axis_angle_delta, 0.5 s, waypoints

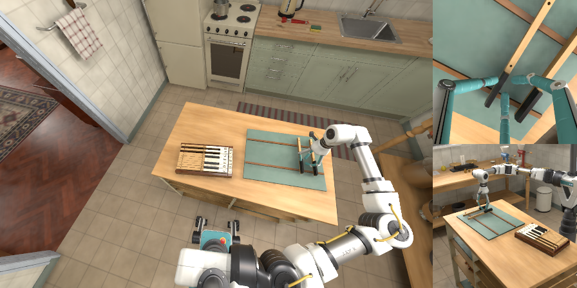R 579 -481 67, 0 0 -100, -6 -100 0, 26, tips 0 -20 199, 17 10 199, -17 10 199. Base. Camera 183 -4 910, 47 5 -88, 10 -99 -1

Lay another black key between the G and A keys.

position: 0.0 0.0 -1.7; rotation: 0.57 -0.78 -0.25 0.1; gripper: 0.0; thumb: 0.0 1.9 -0.6; index: -2.2 -1.3 -0.8; middle: 2.1 -1.3 -0.8
base: 0.0 0.0 0.0
